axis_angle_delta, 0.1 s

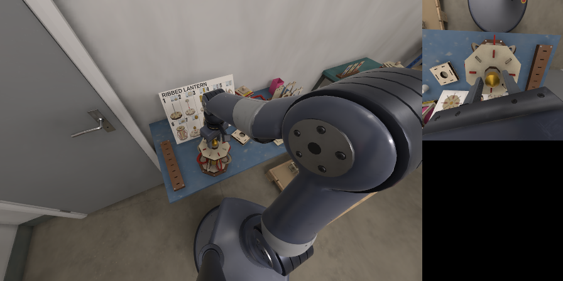R 329 283 198, 0 -1 -100, -89 45 0, 46. Base. Camera 7 179 716, 52 19 -83, 35 -94 0

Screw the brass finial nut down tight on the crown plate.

position: 0.1 0.0 0.6; rotation: 0.66 0.74 0.16 0.1
base: 0.0 0.0 0.0
